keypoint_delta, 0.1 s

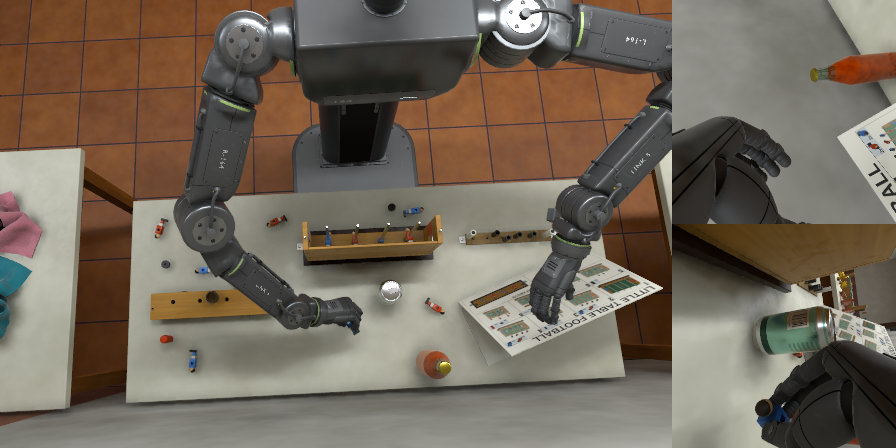R 24 1233 27, 29 85 -44, 87 -4 49, 9, tips 12 28 104, 18 49 106, 4 51 105, -10 42 102, -23 45 92. L 413 959 51, 42 65 -63, 83 0 56, 50, tips 12 -8 104, 18 -71 106, 4 -70 105, -10 -71 102, -23 -73 92. Base. Camera 1946, 0 98 21, 100 0 0

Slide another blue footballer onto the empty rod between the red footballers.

R475455533520477475505476463t502519493i499488495m500493497r500500500l500500500 L500500500t500500500i500500500m500500501r500500500l500500500 B500500500
